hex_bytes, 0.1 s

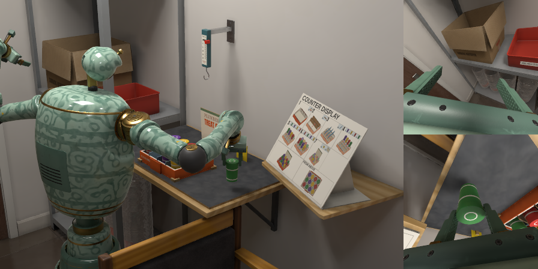R 113 905 2037, 4 94 34, -99 1 11, 51. L -846 610 2588, 19 40 89, 75 53 -40, 110. Base. Camera 1033, 0 36 93, 100 1 0

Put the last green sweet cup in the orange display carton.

7728A079E7BE7FB741959800800800800800800000800800800
